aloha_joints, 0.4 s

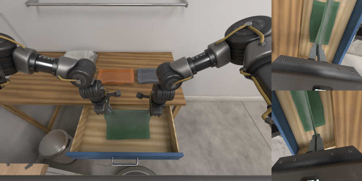R joints 95 12 -124 113 -51 -16 96, 448 -80 925, 12 13 -98, 99 -1 12, 3. L joints 90 26 -114 117 -60 -17 86, 451 143 938, 11 -14 -98, -99 2 -11, 6. Torso joints 834. Base. Head 0 52. Camera 126 0 1523, 61 0 -79, 0 -100 0
[1.576, 0.450, -1.993, 2.044, -1.041, -0.290, 1.496, 0.06, 1.653, 0.208, -2.159, 1.970, -0.885, -0.273, 1.678, 0.02, 0.834, 0.000, 0.000, 0.000, 0.000, 0.909]

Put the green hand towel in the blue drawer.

[1.527, 0.432, -2.016, 1.873, -0.970, -0.270, 1.347, 0.04, 1.588, 0.206, -2.166, 1.799, -0.848, -0.236, 1.534, 0.00, 0.827, 0.000, 0.000, 0.000, 0.001, 0.909]
